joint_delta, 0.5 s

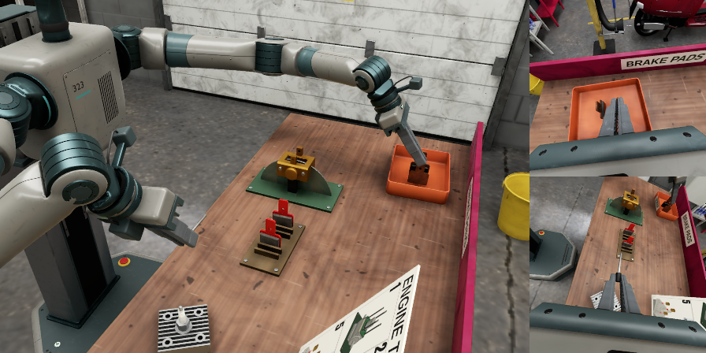R joints 62 67 -30 105 -73 96 -50, 560 -375 183, 22 53 -82, 97 -8 21, 11. L joints 87 19 -76 54 60 -67 34, 939 185 80, 59 -2 -81, -3 -100 0, 3. Torso joints 630. Base. Camera 862 -876 695, -25 79 -56, 95 31 0

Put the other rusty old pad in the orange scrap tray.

R500500500501500500500489 L502502501503500497501497 B500500500
